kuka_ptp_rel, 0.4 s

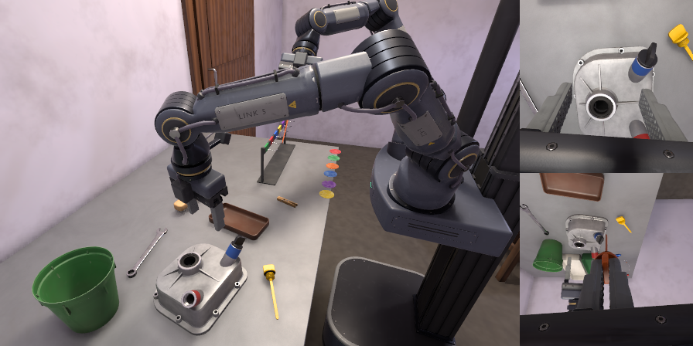R joints -17 37 35 83 -8 52 -49, 425 166 330, 1 64 -77, -99 -9 -9, 5. L joints 44 39 23 57 -25 81 -130, 505 508 169, 1 -15 -99, -96 28 -6, 68. Torso joints 509. Camera 232 884 532, 32 -80 -50, -93 -37 -1

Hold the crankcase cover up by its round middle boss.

R: PTP_REL {A1 11.15, A2 -3.80, A3 11.16, A4 4.47, A5 -6.08, A6 1.32, A7 -37.10}
R: GRIP(0.3)
L: PTP_REL {A1 -2.07, A2 7.20, A3 -2.89, A4 -8.11, A5 -6.94, A6 -1.96, A7 -6.44}
